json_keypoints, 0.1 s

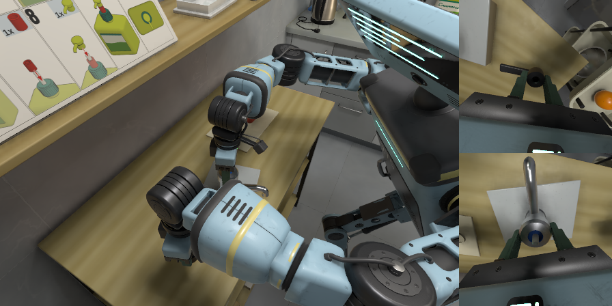R 570 2 116, 0 0 -100, 12 99 0, 58. L 649 236 130, 0 0 -100, 12 99 0, 33. Base. Camera 559 495 698, 1 -70 -71, -100 -2 0
{"right": {"points": [570.0, 2.1, 235.8, 565.3, -36.7, 115.8, 574.7, 40.7, 115.8]}, "left": {"points": [649.0, 236.1, 249.7, 652.5, 262.5, 129.8, 646.2, 210.1, 129.7]}, "base": [0.0, 0.0, 0.000]}

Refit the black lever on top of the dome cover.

{"right": {"points": [570.2, 2.1, 225.8, 566.0, -31.7, 105.8, 574.1, 35.8, 105.8]}, "left": {"points": [648.9, 235.9, 250.1, 650.4, 246.0, 130.1, 648.0, 226.2, 130.1]}, "base": [0.0, -0.1, 0.000]}
